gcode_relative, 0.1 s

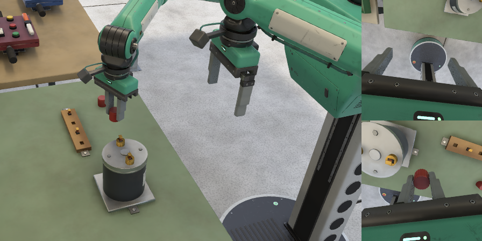R 708 -72 183, 1 -1 -100, 46 -89 2, 29. L 560 204 400, 0 0 -100, 0 -100 0, 110. Camera 1003 870 914, -37 -71 -60, -91 39 10

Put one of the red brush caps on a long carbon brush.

T1 G91 G1 X1.6 Y20.4 Z2.8 A-0.1 B-0.1 C1.7 S19.2
